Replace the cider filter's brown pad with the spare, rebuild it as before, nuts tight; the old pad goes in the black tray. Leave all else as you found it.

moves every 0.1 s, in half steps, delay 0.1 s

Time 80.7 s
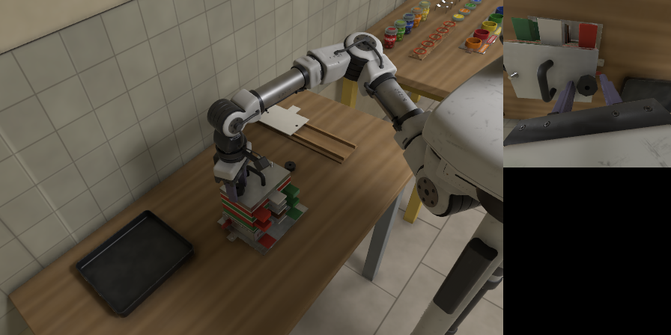C544 R481675408500600500460500408046e558612455

R502498499502594499500e499508503
R500500500500546500500
R498500501500512500500
R500500500
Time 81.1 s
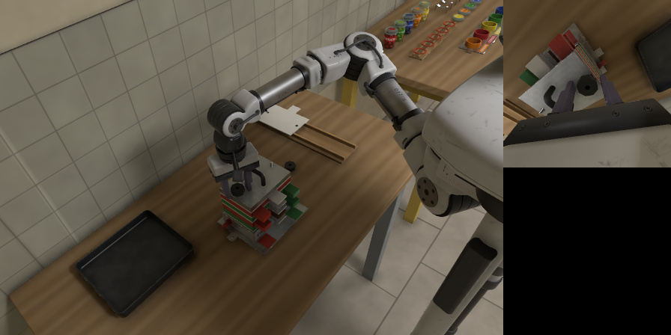C544 R480675408500600500409500459046e558612455

R500500500500500500500
hold
R500500500500500500476
hold
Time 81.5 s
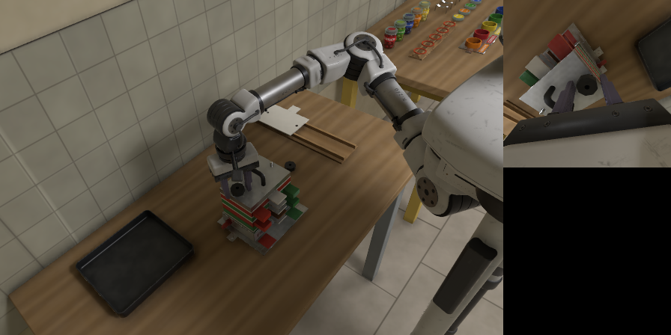C544 R480675408500600500408500460046e558612455

hold
hold
hold
hold
R500500500500474500500
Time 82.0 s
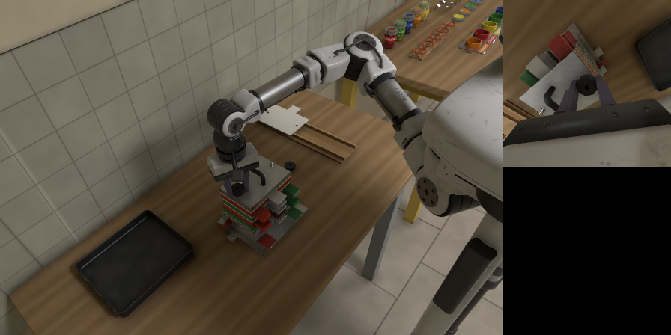C544 R480675408500600500408500460032e558612455

R500500500500430500500
R500500500500396500500
R500500500498384501500
R500500500498382501500
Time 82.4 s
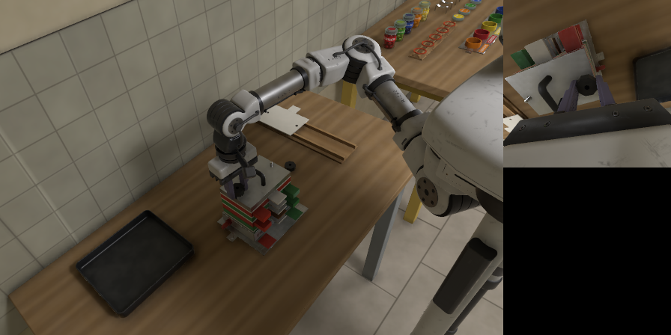C544 R480675408500600500433500426032e558615455

R500500500500382500500
R500500500500382500500
R500500500498384501500e497534507
R500500500498384501500
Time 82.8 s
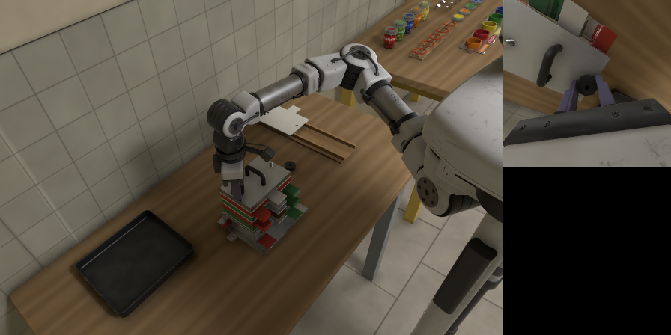C544 R480675408500600500512500401032e557621457

R500500500499382498500
R500502500499382498500
R501502502497382499500
R501502502497382499500
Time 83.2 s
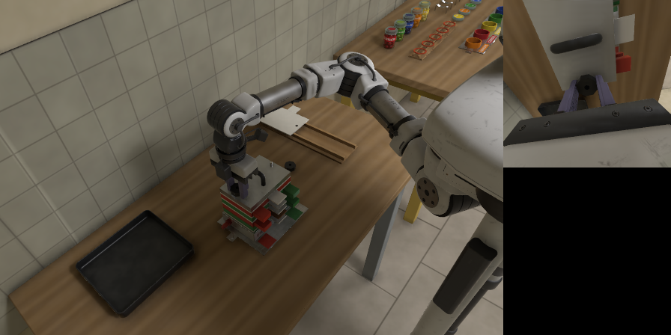C544 R480675408500600501576501435032e556626457

R501502502499382498500
R500502500499382498500
R500502500499384498500
R500502500499384498500e503492501
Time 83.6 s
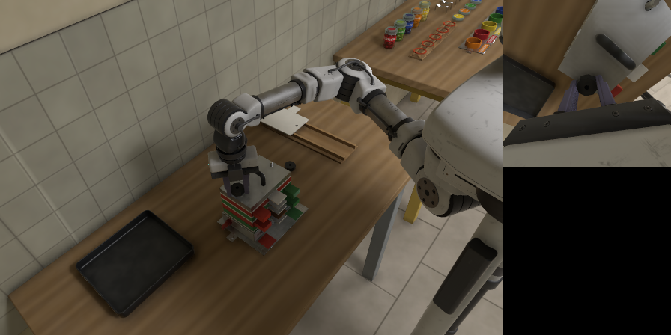C544 R480675408499600500599501514032e555630458

R501502502499382498500
R501502502499382498500
R500502500499382498500
R500502500499382498500
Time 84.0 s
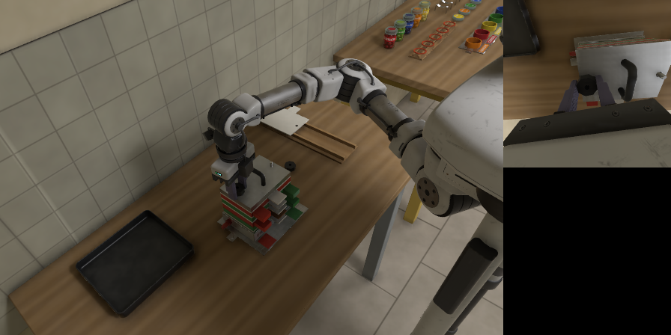C544 R480675408499600500547500588032e555631458

R500502500500382500500
R500500500500408500500
R500498500500452500500
R500496500
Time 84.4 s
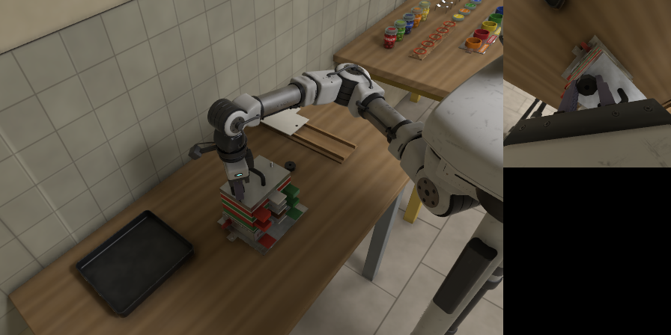C544 R480675408500600500476500597032e555634458

R500492500
R500492500
hold
hold
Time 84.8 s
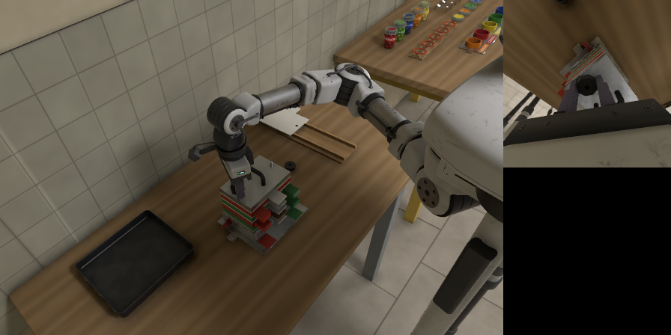C544 R480674408500600500464500593032e554633458

hold
R500488500e502484499
R501480497e500468496
R501478490500502500500e499462494
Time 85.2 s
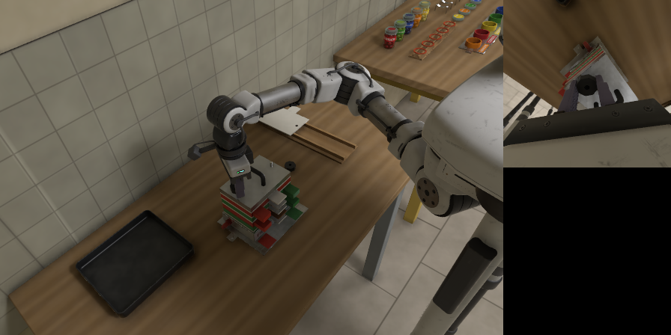C544 R480672408500600500465500594032e555632458

R501486478500504500500e493470493
R501502457500508500500e481482488
R502520435500512500500
R503534418500514500500
